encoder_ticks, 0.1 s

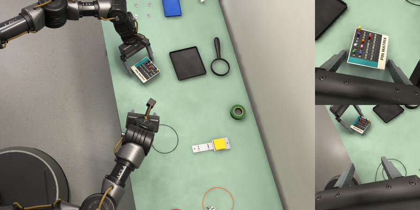R joints 90 11 -85 70 -58 6 -102, 655 42 164, 19 58 -79, 95 -31 0, 70. L joints 76 34 -79 44 -63 18 -143, 705 318 23, 26 -51 -82, -89 -46 0, 106. Torso joints 735. Camera 476 -463 1566, 16 35 -92, 98 -20 9
3072,2170,1084,2840,1384,2121,893,70,2915,2434,1147,2544,1329,2257,425,106,735

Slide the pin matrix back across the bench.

3072,2170,1084,2840,1384,2121,893,70,2918,2436,1147,2547,1326,2256,427,106,735
